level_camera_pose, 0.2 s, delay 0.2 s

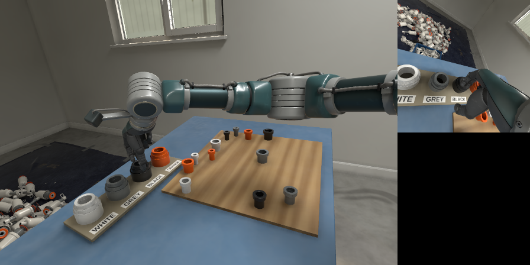R -187 296 525, -1 100 1, -54 -1 84, 46, tips 15 17 124, 24 77 125, 6 78 125, -10 40 66, -21 39 60. Base. Camera 406, -3 40 92, 100 9 0
R453574381499600501446499584046t500500500i500500500m500500500r500500500l500500500 B500500500

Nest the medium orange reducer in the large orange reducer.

R473575395500600500455500589049t500498500i500502500m500501500r499500500
